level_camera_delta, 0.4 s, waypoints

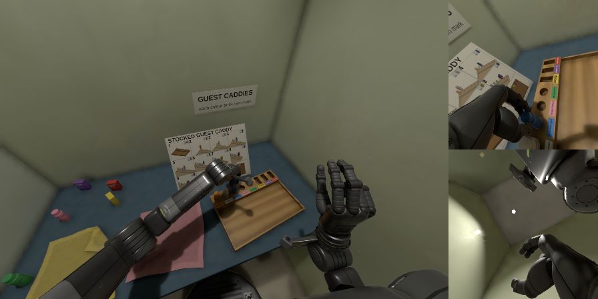R 220 246 206, -2 -55 84, -15 -82 -55, 50, tips 15 14 124, 24 79 125, 6 80 125, -10 40 66, -22 39 59. L 47 589 409, 6 100 0, -39 3 -92, 15, tips 14 -28 125, 25 -58 126, 7 -58 125, -10 -43 56, -22 -42 51. Base. Head -9 43. Camera 688, 0 68 74, 100 0 0

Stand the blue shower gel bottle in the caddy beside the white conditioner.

R500500500t500500500i500500499r500500500l500500500 L500510500500500500485t504486497i497510496m499503498r500500500l500500500 B500500500
